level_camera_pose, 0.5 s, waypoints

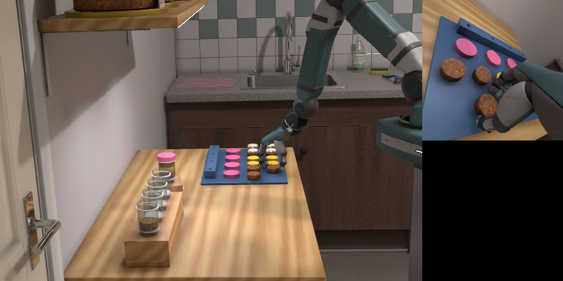R 178 613 1919, 0 100 0, -76 0 65, 49, tips 15 15 124, 21 79 126, 4 78 125. Base. Camera 643, -1 26 96, 100 3 0
R545653730500600500424500565049t500500500i500500500m500500500 B500500500

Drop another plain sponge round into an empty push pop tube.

R545654730500600501424500565036t500510501i500494500m500495501
